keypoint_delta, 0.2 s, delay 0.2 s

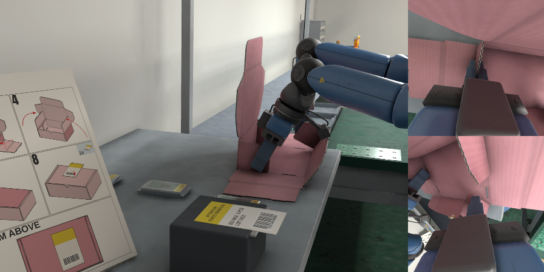R 257 304 1252, -14 87 -48, 25 50 83, 0. L 128 334 1057, -41 90 14, 31 0 95, 7. Base. Camera 358, 0 25 97, 100 -2 0

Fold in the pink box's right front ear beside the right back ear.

R513463501464509530469512554 L500508499501500496503500504 B500500500
